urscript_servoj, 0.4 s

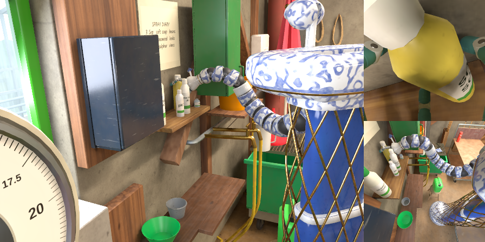R joints -58 19 29 24 -128 29 -22, 753 387 1587, 54 72 -43, 17 -59 -79, 93, tips 0 -53 147, 48 28 147, -47 28 147. Torso joints 867. Camera -985 905 1921, 92 -28 -28, -31 -95 -5
servoj([-1.0106, 0.3337, 0.5013, 0.4203, -2.2255, 0.5028, -0.3828])
rq_move(89)
set_thumb([0.000, -0.053, 0.147])
set_index([0.048, 0.028, 0.147])
set_middle([-0.047, 0.028, 0.147])
set_torso([0.867])

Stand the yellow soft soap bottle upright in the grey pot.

rq_move(97)
set_thumb([0.000, -0.057, 0.147])
set_index([0.047, 0.027, 0.147])
set_middle([-0.040, 0.023, 0.147])
